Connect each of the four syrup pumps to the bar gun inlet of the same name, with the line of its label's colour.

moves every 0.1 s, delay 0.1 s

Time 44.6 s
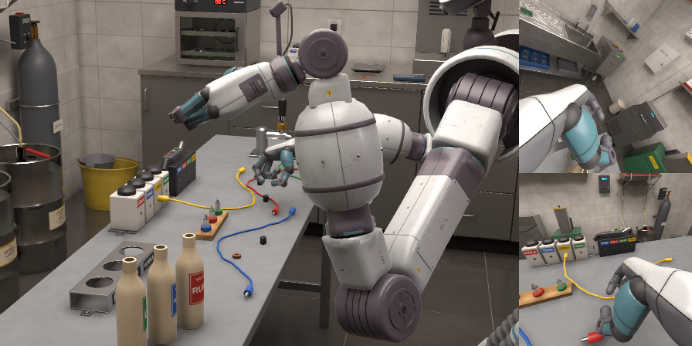C516 R516682820469584456420502560014t524534633i526582635m509554593e668653832 L475570585428539557551473582020t524470633i525413635m509446593e559653565

R522517507501489502500
R509508503
R502502501
hold
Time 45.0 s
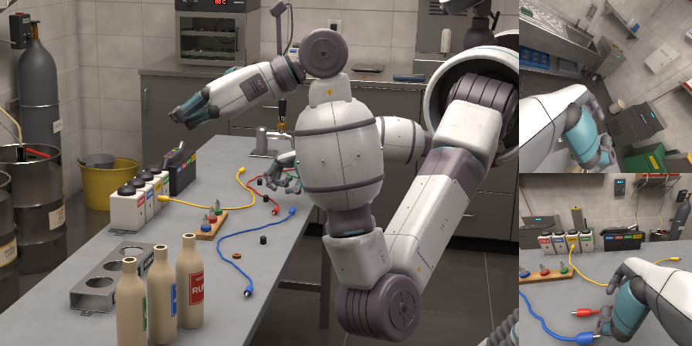C516 R522686822471584454415500552014t524534633i526582635m509554593e675649834 L475570585428539557550473582020t524470633i525413635m509446593e559653565

hold
hold
R496504488t500496500i499504500
R493508477t500495500
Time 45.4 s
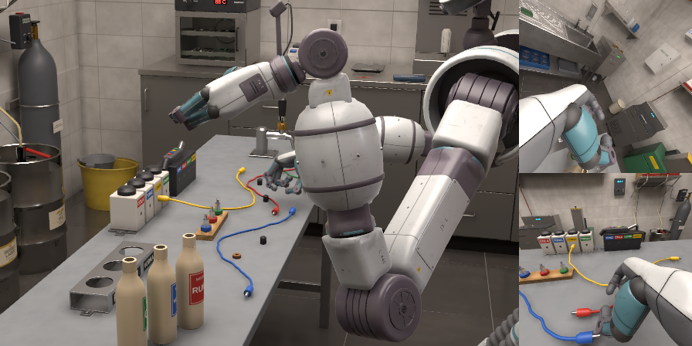C516 R521687821471584454415500552015t524534633i526583635m509554593e674650834 L475570585428539557550473582020t524470633i525413635m509446593e559653565

R492511471
R492511474
R494512480
R497512488
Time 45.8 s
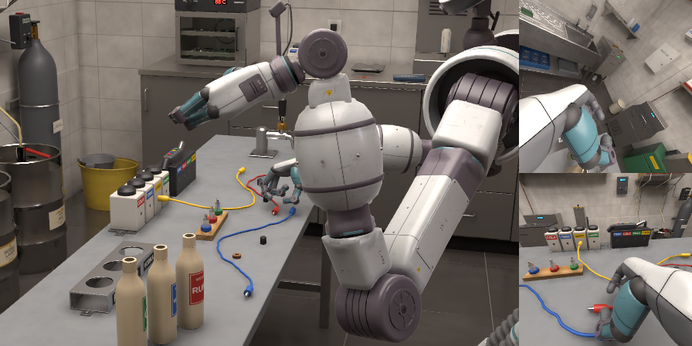C516 R518692810472584454415500552020t524530633i525586635m509554593e671656829 L475570584428539557550473582020t524470633i525413635m509446593e559653565

R498513494
R499514496
R499509498
R500505500
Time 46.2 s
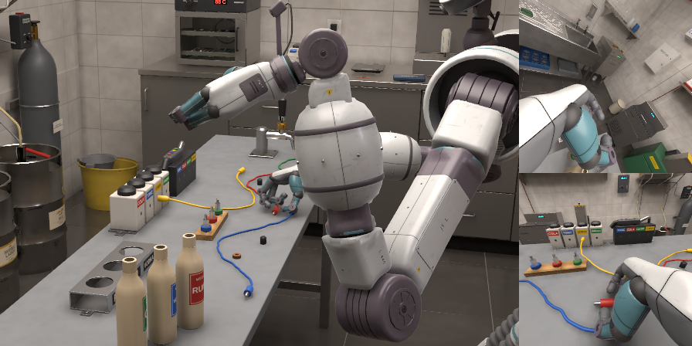C516 R518696808472584454415500552021t525530633i525586635m509554593e671659827 L475570584428539557550473582020t524470633i525413635m509446593e559653565

Rt499500501
Rt499500501
hold
hold
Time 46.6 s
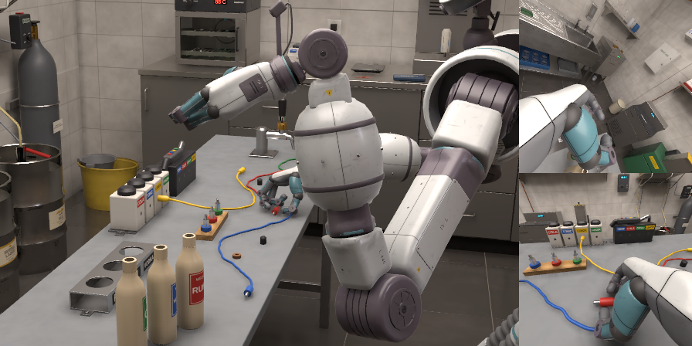C516 R518697808472584454415500553021t524529634i525586635m509554593e671659827 L475570585428539557550473582020t524470633i525413635m509446593e559653565

hold
Rt499501500
hold
hold
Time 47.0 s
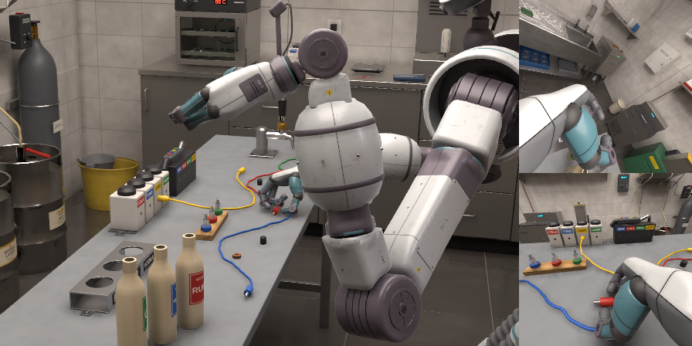C516 R518697808472584454415500553020t524530634i525586635m509554593e671659827 L475570585428539557550473582020t524470633i525413635m509446593e559653565

Rt499500499
hold
hold
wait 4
Rt500500501
